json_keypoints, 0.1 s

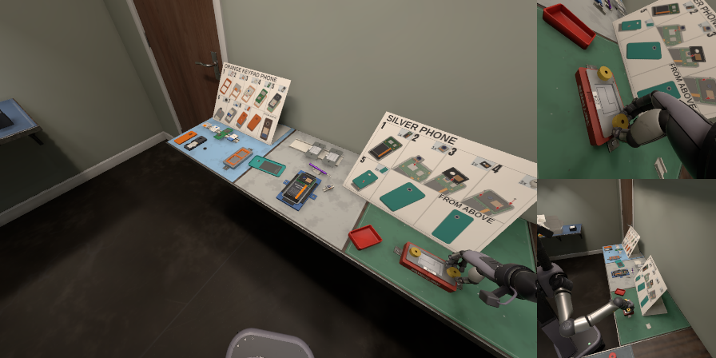R 369 -455 41, -2 0 -100, 100 5 -2, 17, tips 12 25 104, 17 55 105, 4 53 105, -11 48 103. Base. Camera 129 10 587, 67 11 -73, 15 -99 0
{"arm": {"points": [371.5, -454.2, 161.3, 350.6, -455.5, 41.7, 387.5, -453.5, 40.9], "thumb": [11.9, 24.6, 104.0], "index": [17.2, 55.1, 105.2], "middle": [3.8, 53.1, 105.1], "ring": [-10.6, 48.4, 102.6]}, "base": [0.0, 0.0, 0.000]}

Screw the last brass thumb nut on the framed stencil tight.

{"arm": {"points": [369.3, -453.5, 161.7, 359.9, -447.6, 41.7, 378.2, -459.5, 41.6], "thumb": [14.9, 40.5, 99.1], "index": [16.8, 43.4, 101.5], "middle": [3.3, 48.7, 103.4], "ring": [-10.6, 48.3, 102.6]}, "base": [-0.1, 0.2, 0.000]}
